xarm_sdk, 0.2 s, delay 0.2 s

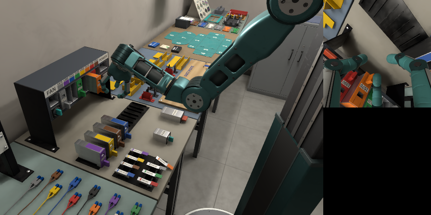R 511 -305 155, 28 -24 -93, 20 96 -19, 44, tips 0 -30 152, 26 15 153, -26 15 152. Base. Camera 395 551 684, -8 -81 -58, -100 4 7
arm.set_servo_cartesian([511.3, -305.0, 155.1, -168.6, 18.6, 171.9])
arm.set_gripper_position(252)
arm.move_thumb(0.0, -30.2, 152.3)
arm.move_index(26.0, 15.0, 152.6)
arm.move_middle(-26.2, 15.1, 152.2)
base.move(0.0, 0.0, 0.0)

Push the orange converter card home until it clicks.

arm.set_servo_cartesian([548.5, -322.9, 152.5, -168.2, 18.9, 171.0])
arm.set_gripper_position(253)
arm.move_thumb(0.0, -30.3, 152.3)
arm.move_index(26.2, 15.4, 152.7)
arm.move_middle(-26.4, 15.5, 152.2)
base.move(-0.1, 0.0, 0.0)
